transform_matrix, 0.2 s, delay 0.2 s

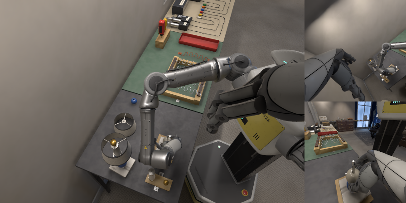R 451 -135 883, 7 -54 -84, -99 -13 0, 48, tips 13 17 134, 26 81 135, 7 82 135, -12 46 60. L 485 205 1665, 0 1 -100, -70 71 0, 104, tips 9 10 133, 25 -112 135, 6 -113 135, -11 -113 131. Base. Camera 666 278 1915, -17 -55 -82, -95 32 -1
right matrix: 0.109 -0.991 0.072 0.451 -0.834 -0.131 -0.536 -0.135 0.540 -0.002 -0.841 0.883; gripper: 0.048; thumb: 0.013 0.017 0.134; index: 0.026 0.081 0.135; middle: 0.007 0.082 0.135; ring: -0.012 0.046 0.060
left matrix: -0.715 -0.700 0.001 0.485 -0.700 0.715 0.007 0.205 -0.006 0.004 -1.000 1.665; gripper: 0.104; thumb: 0.009 0.010 0.133; index: 0.025 -0.112 0.135; middle: 0.006 -0.113 0.135; ring: -0.011 -0.113 0.131
base: 0.000 0.000 0.000

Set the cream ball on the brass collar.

right matrix: 0.107 -0.992 0.070 0.451 -0.834 -0.127 -0.536 -0.132 0.541 -0.001 -0.841 0.898; gripper: 0.065; thumb: 0.012 0.008 0.134; index: 0.026 0.092 0.135; middle: 0.007 0.092 0.135; ring: -0.012 0.045 0.066
left matrix: -0.715 -0.700 0.002 0.485 -0.699 0.715 0.008 0.204 -0.007 0.005 -1.000 1.665
